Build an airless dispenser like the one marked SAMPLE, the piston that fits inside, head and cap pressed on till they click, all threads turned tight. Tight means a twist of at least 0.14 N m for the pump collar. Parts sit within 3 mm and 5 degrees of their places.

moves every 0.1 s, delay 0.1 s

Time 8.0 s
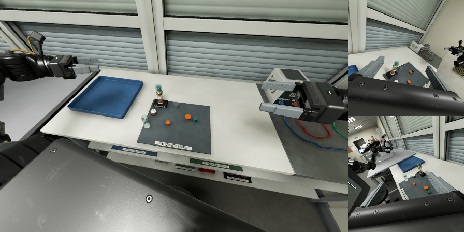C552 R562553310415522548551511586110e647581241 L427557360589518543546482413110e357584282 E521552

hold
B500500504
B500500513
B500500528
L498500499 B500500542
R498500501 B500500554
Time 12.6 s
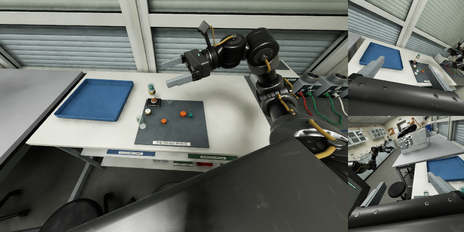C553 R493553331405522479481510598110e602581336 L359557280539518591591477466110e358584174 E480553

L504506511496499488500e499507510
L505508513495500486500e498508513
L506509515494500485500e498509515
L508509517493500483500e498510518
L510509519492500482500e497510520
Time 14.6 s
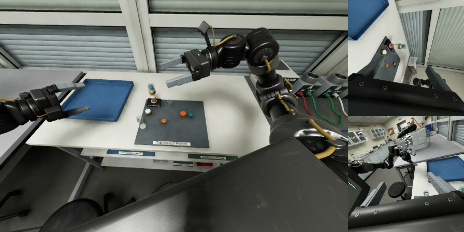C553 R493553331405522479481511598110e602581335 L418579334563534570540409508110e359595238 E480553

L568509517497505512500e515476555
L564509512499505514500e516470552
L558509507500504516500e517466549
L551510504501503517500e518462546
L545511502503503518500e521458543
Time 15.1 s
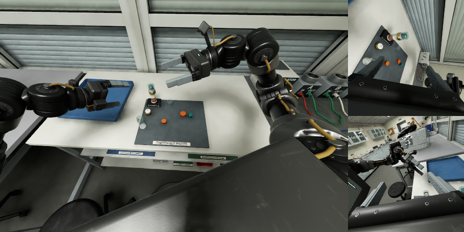C553 R493553331405522479481511598110e602581335 L450584341559551563560421508110e366582265 E480553

L538512501504502519500e521456539
L529511500505501519500e521454534
L522510499506501519500e523453530
L514510500507501519500e523455525
L507509500508500518500e522457521
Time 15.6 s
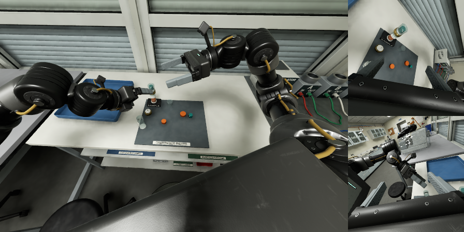C553 R493553331405522479481511598110e602581335 L466590342542562567583444500110e377560284 E480553

L501507502509500518500e522457517
L497504503510500517500e522458514
L493502503510500516500e522459511
L490500503509499515500e521462508
L488498504509499514500e520465506
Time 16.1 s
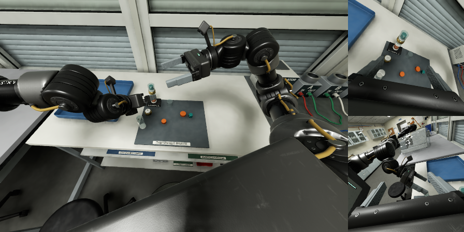C553 R493553331405522479481511598110e602581335 L465592343523559577595471493110e387539292 E480553

L487497505508499513500e518469504
L487496505508500512500e517472502
L487495504507500510500e516475501
L488494503506500508500e513479500
L489494503505499507500e511483500
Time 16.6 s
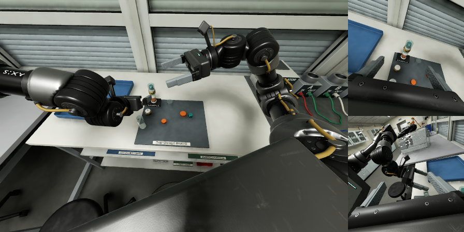C553 R493553331405522479481511598110e602581335 L459590345512551585599492491110e396524294 E480553

L491495503504499506500e510486500
L494496502503500504500e508491500
L496497501502500502500e504492499
L498500500501500501500e502497500
Le501499500
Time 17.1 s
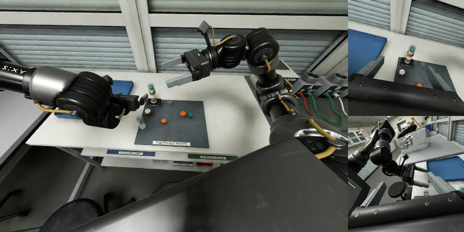C553 R493553331405522479481511598110e602581335 L456588346508547588600500491110e400518293 E480553

hold
hold
hold
R499507501500502499497 L499509501501501500482
R499513502501504498489 L499518502503502500460
R498515503501504498500 L498520501503502500460
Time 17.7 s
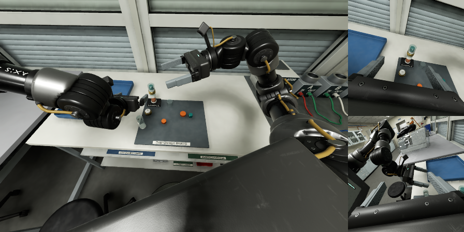C553 R492554331405523481483511598104e602581336 L455590347508546588600500491102e399519294 E480553

R498513503501503498500 L498515499503501499468
R498513502501503498500 L499512498502501499500
R499512502501504498500 L500512497502501500500
R499512502 L499512497502502500500e479522493
R499512502500503498500 L500513497502502500500e476526490
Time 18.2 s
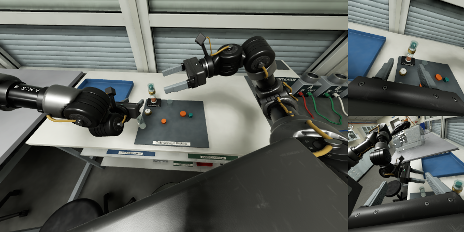C553 R492561333404527487490509599099e603584334 L455598346510542590599500488063e393532294 E480553

R498512502500503498500 L501514497502502499500e469532484
R498511502501504498500 L500511497503501499500e468537480
R499508501 L498505497e470545478
Le476549480
Le484549482
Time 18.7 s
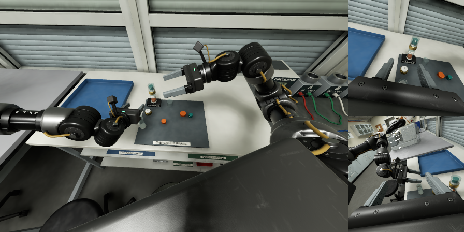C553 R491566334405529492494509599099e604586332 L454604345512539591599500487063e377555285 E480553

Le489549482
L501498500e492549482
Le496550481
Le501549481
Le505549481
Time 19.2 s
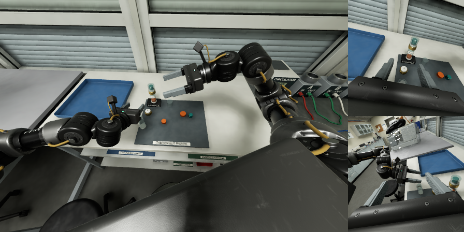C553 R491566334405529492494509599099e604586332 L455604345512539591599500487063e374575278 E480553

Le509547481
Le513547481
L500497500e517546481
Le521545481
Le525544482
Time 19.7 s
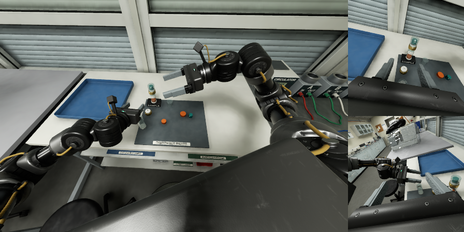C553 R491566334405529492494509599099e604586332 L455604346513539591599500486063e379599268 E480553

Le529543481
Le532541481
Le536538482
Le539536482
Le542532483
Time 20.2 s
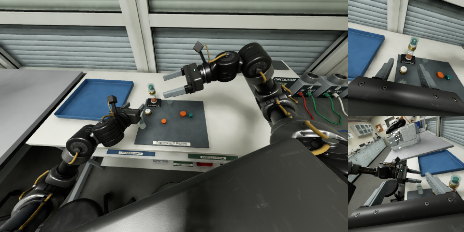C553 R491566334405529492494509599099e604586332 L455604346513539591599500486063e394620258 E480553

Le545529483
Le547525484
Le548522485
R500502500500501500491 L499500498501500500497e542518484
R499512502501503498500 L497506490502501500500e513514473
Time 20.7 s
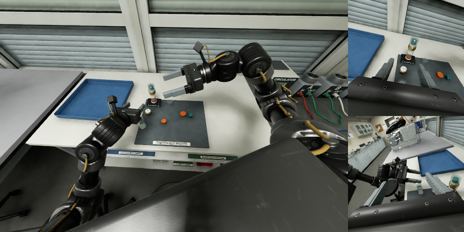C553 R491566334405529492494509599099e604586332 L455604346513539591599500486063e418634250 E480553

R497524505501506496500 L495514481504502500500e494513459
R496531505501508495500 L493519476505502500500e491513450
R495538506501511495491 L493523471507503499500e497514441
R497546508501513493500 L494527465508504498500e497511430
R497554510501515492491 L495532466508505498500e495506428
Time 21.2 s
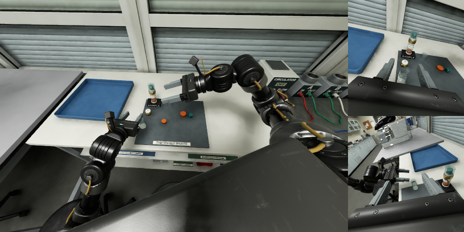C553 R490580337407535505508507599081e604591330 L453612335517532593598500482060e420641230 E480553

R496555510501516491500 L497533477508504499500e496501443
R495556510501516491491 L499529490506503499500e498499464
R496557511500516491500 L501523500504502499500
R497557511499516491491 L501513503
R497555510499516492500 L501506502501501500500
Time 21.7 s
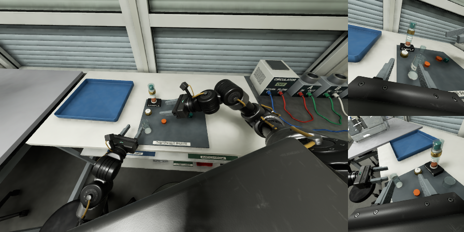C553 R488608342418549529535503594056e599605323 L452626327523522595597500477060e418642206 E480553

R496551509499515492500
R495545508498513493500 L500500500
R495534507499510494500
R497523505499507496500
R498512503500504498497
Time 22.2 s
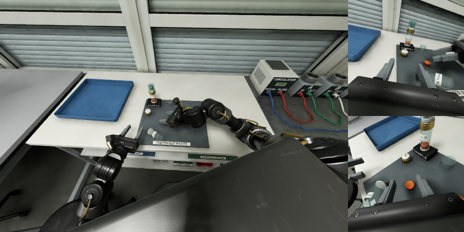C553 R486630346432559544554500584054e590620312 L452627328523521595597500476060e418642206 E480553

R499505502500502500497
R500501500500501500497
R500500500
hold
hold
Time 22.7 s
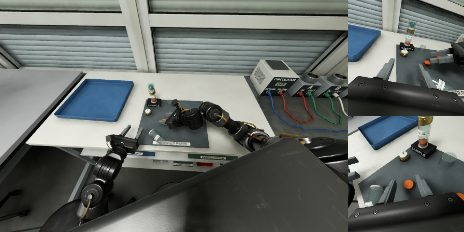C553 R485633346434559546556500583051e589622310 L452627328523521595597500476060e418642206 E480553

hold
R503498503 L502500500499502500500
R507497508 L504500500497504501500
R513495515 L507500499493508502500
R519495519 L509501498490512503500
R522494522 L510501498489514504500
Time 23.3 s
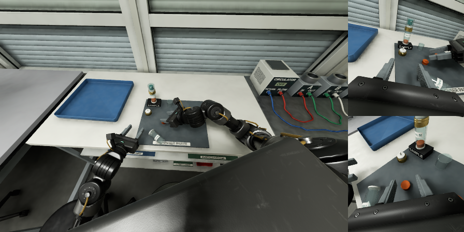C553 R488632349434559546557500582051e591620311 L454627328529525592596500470060e412641209 E480553

R521494522 L510501498488515505500
R516494518 L511501497488516506500
R511496512 L510501496488516507500
R505498505 L510502496488516507500
L509502496488516508500
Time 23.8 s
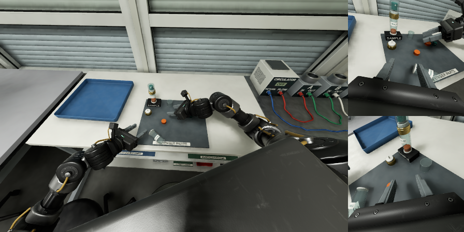C553 R497629358434559545556500583051e599614314 L459627326547545576585501448060e386626232 E480553

L509502496488516509500
L509501496489516509500
L509500496489516510500
L509500496490516510500e498463545
L509499496491516511500e497457544
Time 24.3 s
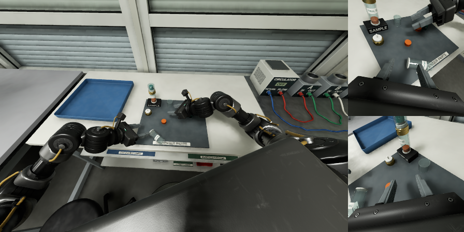C553 R497629359434559546557500582051e600614314 L464628324556565552568500427060e379609257 E480553

L508500496492515511500e498453541
L507500496492515511500e501450539
L507500496493515511500e506450537
R501500500 L507499496494516512500e510451535
L507499496494516512500e515451534
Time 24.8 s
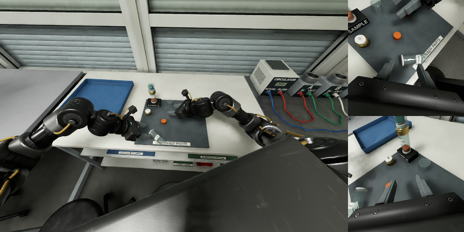C553 R497629359434559546557500582051e600614314 L468628322551582526544500410060e380581281 E480553

L506499497495515512500e518452531
L506499498496515512500e521454528
L506499497497516513500e526453527
L505499497497516513500e530455525
L505500497498516512500e531461522
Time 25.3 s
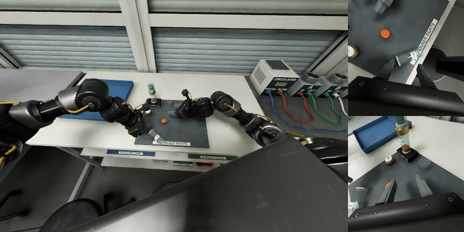C553 R498629359434559546557500582051e600614314 L471628321536593507518501402060e391558295 E480553

L505500498499516512500e532464518
L505501498500516512500e533471516
L505501498500516511500e534473513
L505502498500516511500e533473511
L504502498501517511500e535476510
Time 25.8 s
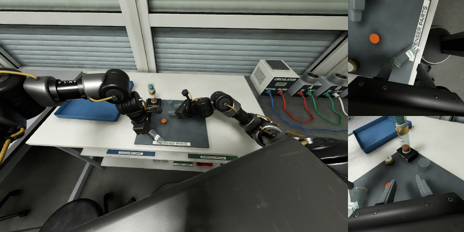C553 R498628359434559546557500582051e600613314 L473628320520598499493500400060e404545301 E480553

L505502498502517511500
L505502498503517510500e533484506
L505503498504517510500e534481504
L504503499504517510500e533483503
L505502500504517509500e531487502
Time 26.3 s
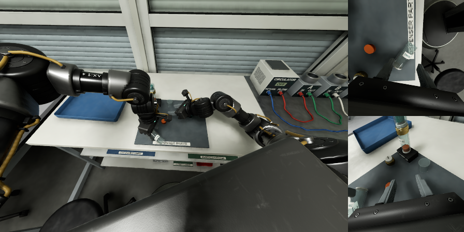C553 R498629359434559545556500583051e600614314 L476629319501600500464500407060e422535305 E480553

L505502500505517509500e529491501
L505502500506516508500e526495501
L505502499505515508500e524497501
L504501500504511506500e519496500
L503501500503508504500
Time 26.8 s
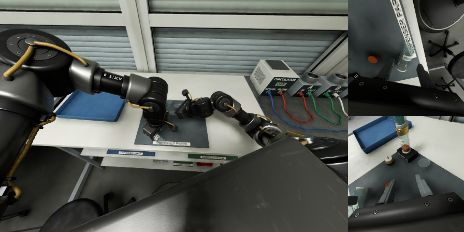C553 R498629359434559546557500582051e600614313 L478631319487599510439500421060e436531305 E480553

hold
hold
hold
L500505500
L500511500500501500500
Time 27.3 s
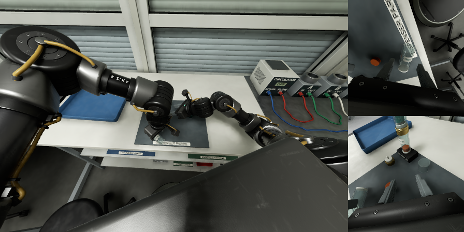C553 R498629359434559546556500583051e600614314 L479631319484598514434500425060e439530305 E480553

L499519500
L499522500500501500500
L499521500
L500516500
L500511500
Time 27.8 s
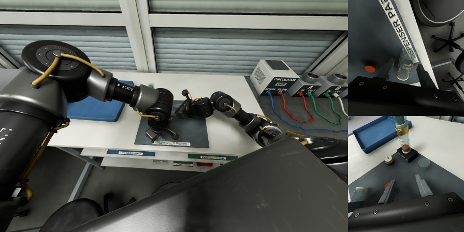C553 R498629359434559546557500582051e600614314 L479639319485598514433500426060e440537306 E480553

L500507499
hold
hold
hold
L500500500500501500460
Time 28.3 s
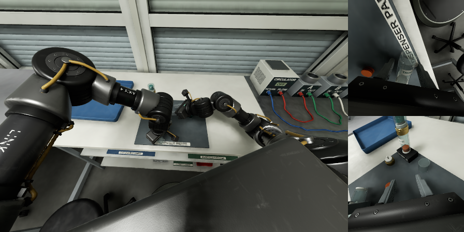C553 R498629359434559546557500583051e600614314 L479643319485598514433500426060e440539306 E480553

L500500500500501500460
L500500500500500500460
L500500500501500500460
hold
L500500500500500500500
